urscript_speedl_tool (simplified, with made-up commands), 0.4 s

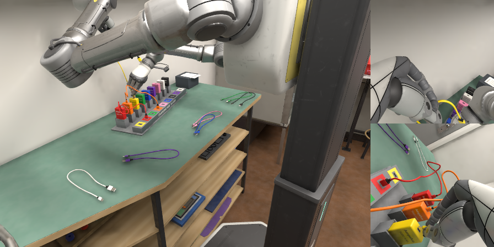R -274 419 1104, -50 87 1, -28 -15 -95, 0, tips 17 43 134, 18 58 136, 7 48 68, -11 46 60. L -295 161 1100, 49 82 31, 54 0 -84, 0, tips 19 -45 122, 20 -56 124, 7 -48 68, -11 -46 60. Base. Camera 1373, -2 48 88, 100 4 0

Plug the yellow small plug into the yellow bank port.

right: speedl(in_tool([-0.007, -0.002, 0.011, -0.01, 0.00, 0.00]), a=5)
right: rq_move(255)
right: set_thumb([0.000, 0.000, 0.000])
right: set_index([0.000, 0.000, 0.000])
right: set_middle([0.000, 0.000, 0.000])
right: set_ring([0.000, 0.000, 0.000])
left: speedl(in_tool([-0.007, -0.008, 0.001, 0.00, 0.00, 0.00]), a=5)
left: rq_move(255)
left: set_thumb([0.000, 0.000, 0.000])
left: set_index([0.000, 0.000, 0.000])
left: set_middle([0.000, 0.000, 0.000])
left: set_ring([0.000, 0.000, 0.000])
set_base([0.000, 0.000, 0.000])
